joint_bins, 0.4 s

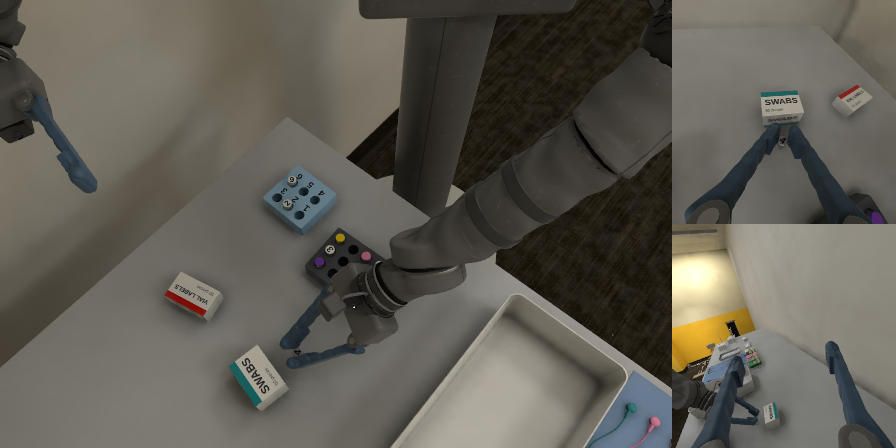R joints 131 17 120 117 53 148 154, 489 -493 363, 91 41 -7, 41 -91 -7, 124. L joints 99 -13 -142 78 149 10 149, 550 -253 46, 28 -70 -65, -93 -37 0, 13. Camera 737 -156 790, -47 -5 -88, -1 100 -5

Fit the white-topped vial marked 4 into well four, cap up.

128 128 128 128 128 128 128 255 142 127 127 146 132 136 128 1
